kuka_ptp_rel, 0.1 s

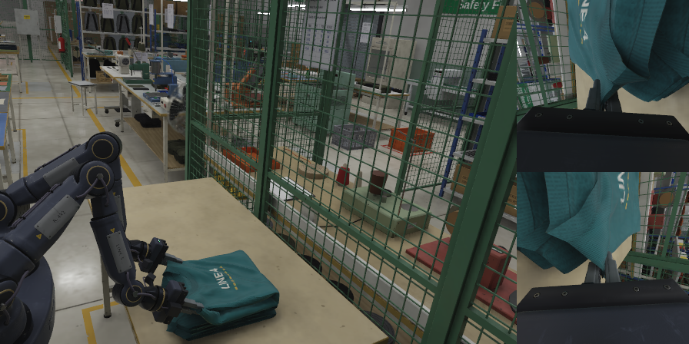R joints -44 75 -46 118 5 -51 -61, 559 -133 103, 87 2 -50, 50 2 87, 6. L joints -16 62 -8 117 -159 59 74, 559 117 102, 87 3 -49, -49 -2 -87, 7. Torso joints 587. Base. Camera 273 -1042 904, 41 84 -35, 91 -41 8

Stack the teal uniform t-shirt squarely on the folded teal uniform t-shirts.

R: PTP_REL {A1 0.11, A2 0.22, A3 0.07, A4 0.13, A5 0.07, A6 -0.36, A7 0.04}
R: GRIP(5.2)
L: PTP_REL {A1 0.07, A2 0.24, A3 0.04, A4 0.13, A5 -0.09, A6 0.35, A7 0.14}
L: GRIP(0.2)
